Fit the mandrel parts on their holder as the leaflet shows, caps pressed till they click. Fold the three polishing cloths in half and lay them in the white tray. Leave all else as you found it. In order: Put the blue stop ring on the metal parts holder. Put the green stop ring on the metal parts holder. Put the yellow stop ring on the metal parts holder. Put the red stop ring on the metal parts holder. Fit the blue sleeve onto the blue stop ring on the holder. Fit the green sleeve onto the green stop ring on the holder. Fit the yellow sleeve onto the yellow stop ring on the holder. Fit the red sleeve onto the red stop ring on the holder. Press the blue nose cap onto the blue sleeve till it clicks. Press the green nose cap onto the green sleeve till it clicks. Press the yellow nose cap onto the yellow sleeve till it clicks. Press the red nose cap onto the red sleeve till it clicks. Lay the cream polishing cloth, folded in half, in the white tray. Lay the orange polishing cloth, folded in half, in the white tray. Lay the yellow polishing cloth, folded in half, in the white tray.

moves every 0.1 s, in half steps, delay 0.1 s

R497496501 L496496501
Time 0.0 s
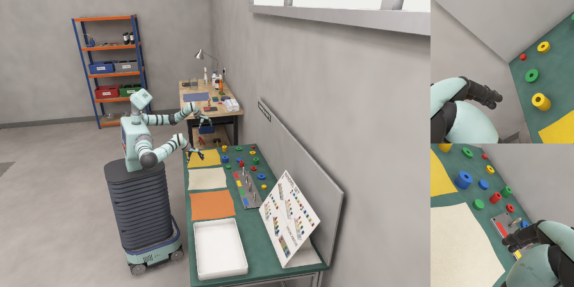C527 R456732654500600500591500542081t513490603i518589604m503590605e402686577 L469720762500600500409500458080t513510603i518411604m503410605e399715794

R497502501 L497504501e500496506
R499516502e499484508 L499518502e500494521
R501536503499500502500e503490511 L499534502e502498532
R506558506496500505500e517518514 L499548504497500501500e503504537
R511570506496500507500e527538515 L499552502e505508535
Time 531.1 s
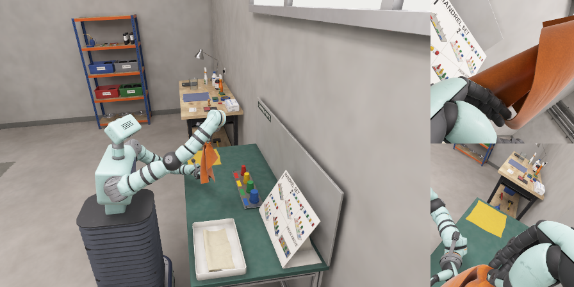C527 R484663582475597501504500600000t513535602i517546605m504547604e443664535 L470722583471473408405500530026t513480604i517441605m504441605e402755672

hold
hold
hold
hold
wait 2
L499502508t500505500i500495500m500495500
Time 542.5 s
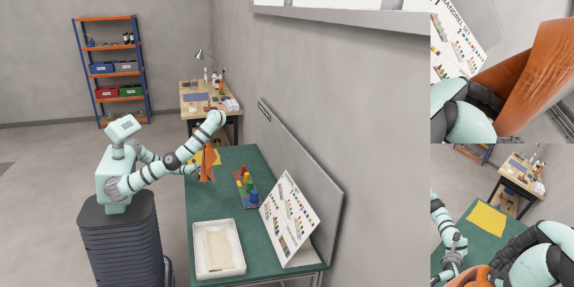C527 R484663582475597501504500600000t513535602i517546605m504547604e443664535 L470723584471473408405500530028t513480604i518441605m503438605e402755671

hold
hold
hold
hold
hold
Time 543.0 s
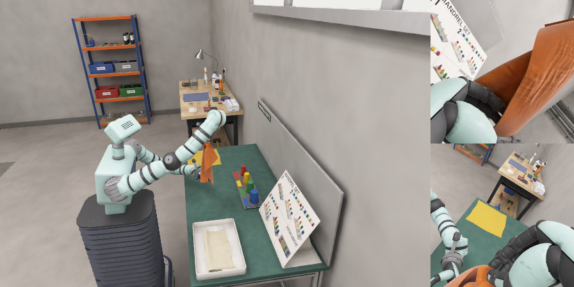C527 R484663582475597501504500600000t513535602i517546605m504547604e443664535 L470723584471473408405500530030t513482604i518439605m503439605e402755671

hold
hold
hold
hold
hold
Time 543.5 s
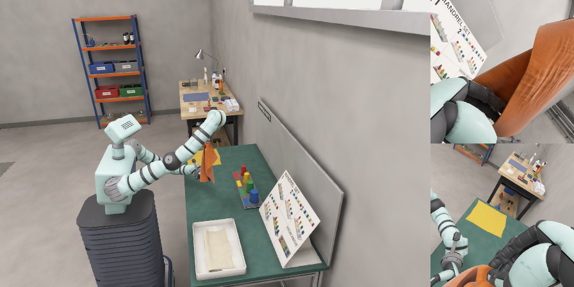C527 R484663582475597501504500600000t513535602i517546605m504547604e443664535 L470723584471473408405500530030t513482604i518439605m503439605e402755671

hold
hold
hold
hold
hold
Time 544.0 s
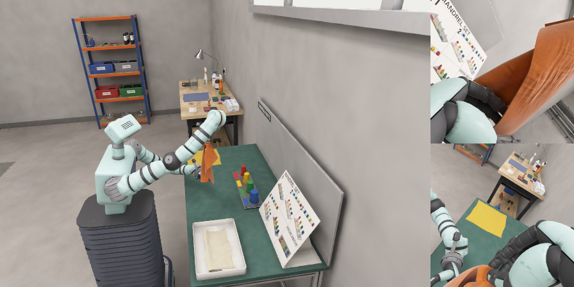C527 R484663582475597501504500600000t513535602i517546605m504547604e443664535 L470723584471473408405500530030t513482604i518439605m503439605e402755671

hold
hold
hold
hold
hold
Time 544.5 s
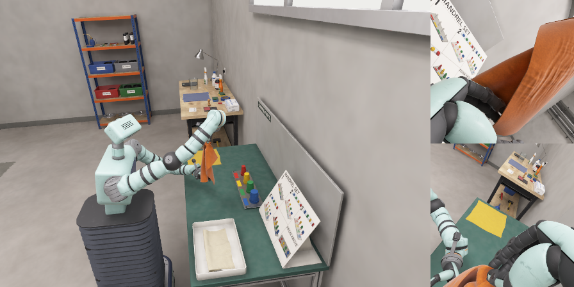C527 R484663582475597501504500600000t513535602i517546605m504547604e443664535 L470723584471473408405500530030t513482604i518439605m503439605e402755671

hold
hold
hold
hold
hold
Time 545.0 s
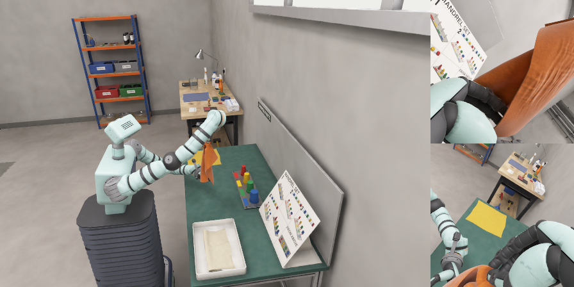C527 R484663582475597501504500600000t513535602i517546605m504547604e443664535 L470723584471473408405500530030t513482604i518439605m503439605e402755671

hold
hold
Lt500496500i500504500m500505500
hold
Lt500496500i500505500m500505500
Lt500496500i500505500m500505500
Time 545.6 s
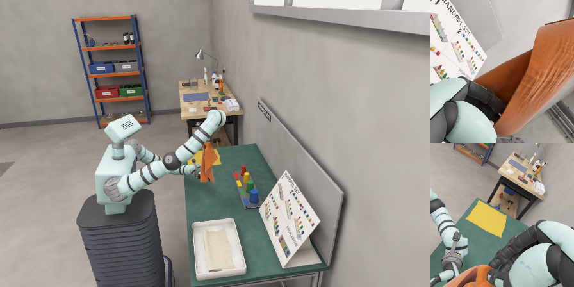C527 R484663582475597501504500600000t513535602i517546605m504547604e443664535 L470723584471473408405500530023t513479604i518443605m503443605e402755671

Li500505500m500505500
Lt500497500i500505500m500505500
Lt500497500i500505500m500505500
Lt500497500i500505500m500505500
Lt500496500i500505500m500505500
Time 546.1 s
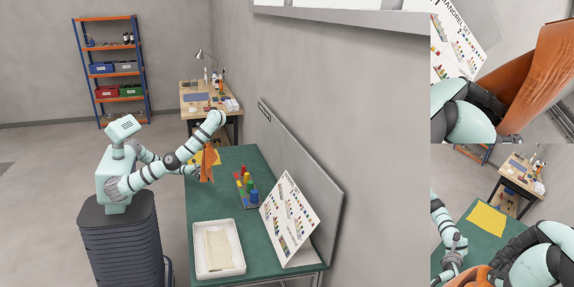C527 R484663582475597501504500600000t513535602i517546605m504547604e443664535 L470723584471473408405500530012t513474604i518450605m503450605e402755671

Lt500496500i500505500m500505500
Lt500496500i500505500m500505500
Lt500496500i500506500m500505500
Lt499496500i500506499m500505500
Lt499496500i500506499m500505500
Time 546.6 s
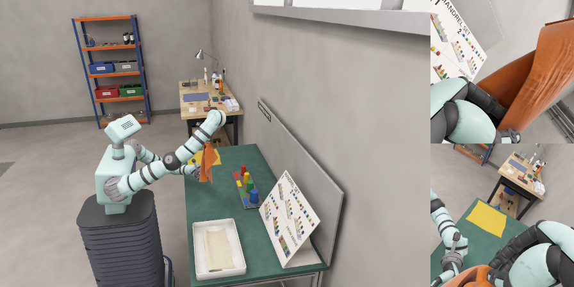C527 R484663582475597501504500600000t513535602i517546605m504547604e443664535 L470723584471473408405500530000t513469604i518457606m503457606e402755671

Lt500495500
Lt500494499
Li499504498m500503498
Lt501489497i499507498m500505498
Lt501486495i499509496m501506497
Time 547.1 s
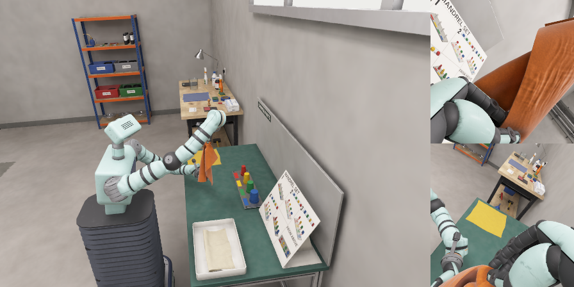C527 R484663582475597501504500600000t513535602i517546605m504547604e443664535 L470723584471473408405500530000t512469605i518459605m503460606e402755671

hold
hold
hold
hold
hold
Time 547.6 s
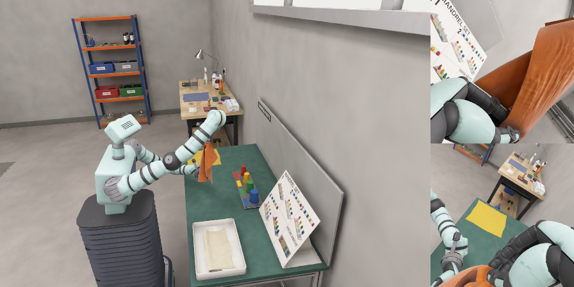C527 R484663582475597501504500600000t513535602i517546605m504547604e443664535 L470723584471473408405500530000t513468605i520461605m504461606e402755671

hold
hold
hold
hold
hold
hold
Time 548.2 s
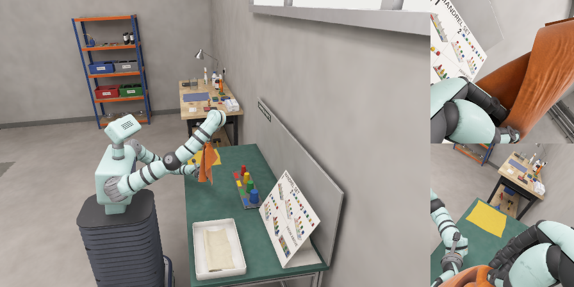C527 R484663582475597501504500600000t513535602i517546605m504547604e443664535 L470723584471473408404500530000t513468605i520461605m504461606e402755671

hold
R496500494500502500500 L498494506503500499500
R497504489501506503500 L498490512507500498500
R499506485501508504500 L498486518511500497500
R502508482501510504500 L498484525514500496500
R503512478501514504500 L498480531515500494500
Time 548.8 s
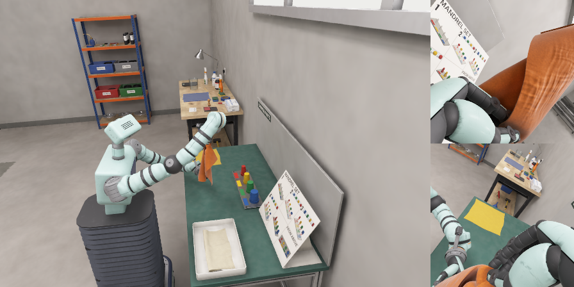C527 R485664580473596503508500600000t513535602i517546605m504547604e444666532 L471721587471479407404500530000t513468605i520461605m504461606e403752675

R502514475502514507500 L500478534516502495500
R502514473502514507500 L499478535518502495500
R502514473500516506500 L499476535519502494500
R502516475500516506500 L502476534519502494500
R503518478502514507500 L502474534518502495500
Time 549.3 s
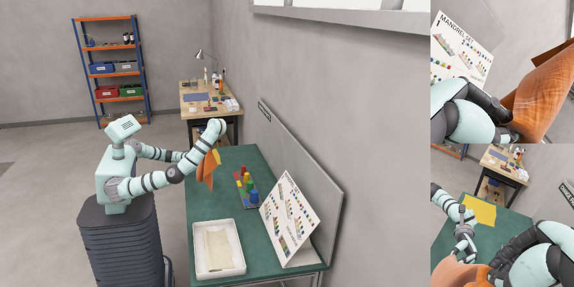C527 R486669574469595507523500597000t513535602i517546605m504547604e447673522 L471716597469496405405500531000t513468605i520461605m504461606e405741686

R504520480502514507500 L500472532517502493500
R502520482504514508500 L501472528519502494500
R501522484503512509500 L503472524521502494500
R503524484503512509500 L502470520521502492500
R502524486505512510500 L502468520521502492500
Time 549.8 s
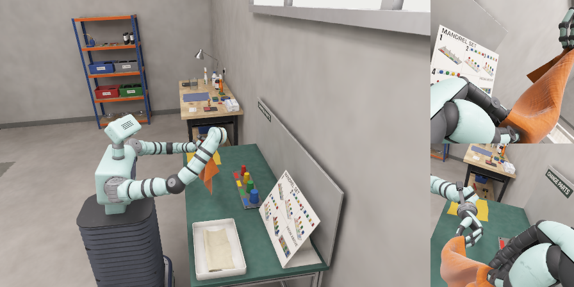C527 R487675569463592514535500594000t513535602i517546605m504547604e448681514 L473710605468515406405500532000t513468605i520461605m504461606e406729693

R502524488505512510500e502534486 L504468520521500492500
R501526490503512509500e503534490 L504466520521500492500
R501526490503512509500 L503464518521502492500
R501526492503512509500 L503466518521502492500
R501526492503512509500 L505466518523502493500
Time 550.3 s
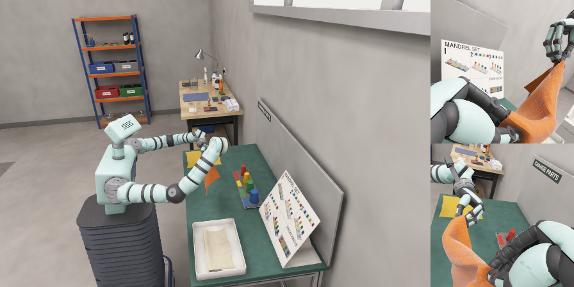C527 R488683566457588523546500589000t513535602i517546605m504547604e448690508 L474703611469536412406501533000t513468605i520461605m504461606e409715697

R500526494506512508500 L503466516523502493500
R499526496506512508500 L504466514521502492500
R499526497507512511500 L503468511521502492500
R500528500507512511500 L503468511521502492500
R500528500508512509500 L504466508521502492500
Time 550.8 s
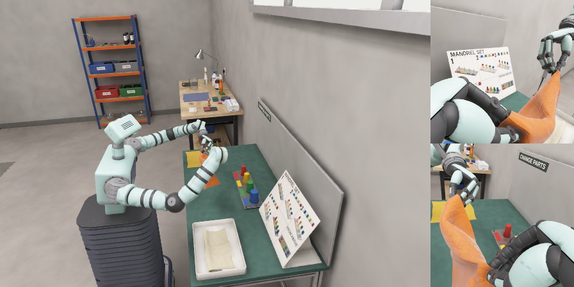C527 R489691566453582533556500583000t513535602i517546605m504547604e447699503 L476695615471556422406500535000t513468605i520461605m504461606e411703697

R499526502508512509500 L503466505521502492500
R499526504508512509500 L504464501522502490500
R499528504508512509500 L504464499522502490500
R499528504507512511500 L503464497521502492500
R498526508507510511500 L504466495521502492500
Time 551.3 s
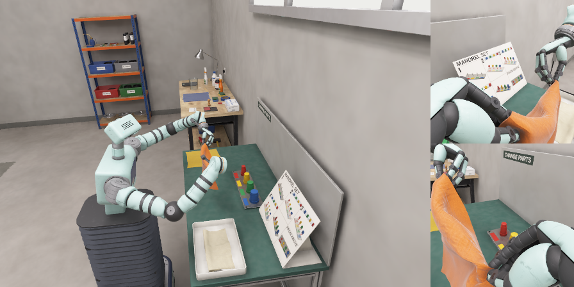C527 R489699567451575544566499576000t513535602i517546605m504547604e445708499 L478687617474572436407500537000t513468605i520461605m504461606e415691693

R497524510508510509500 L504466493522502490500
R499524510508512509500 L503468490522502490500
R498524512508512507500e494536506 L504468489522502490500t501488496
R496522511508510507500e493536508 L504470489522502490500
R496522513508510507500 L502472486521502492500
